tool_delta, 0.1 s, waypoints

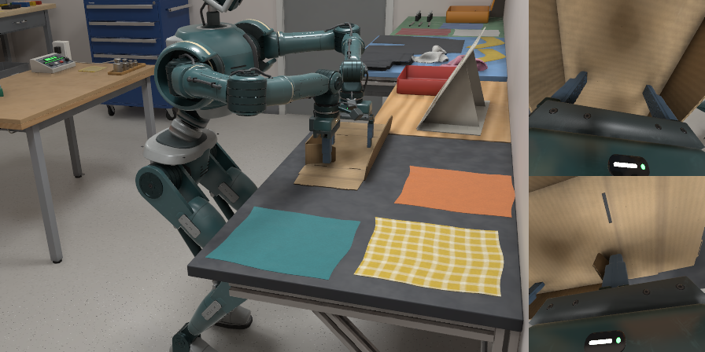R 149 554 1492, 0 100 0, -33 0 -94, 0. L 234 563 1653, 0 100 0, -94 0 35, 100. Base. Camera 1358, -1 37 93, 100 4 0

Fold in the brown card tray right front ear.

R493478500500500500500 L500500505500500500501 B500500500
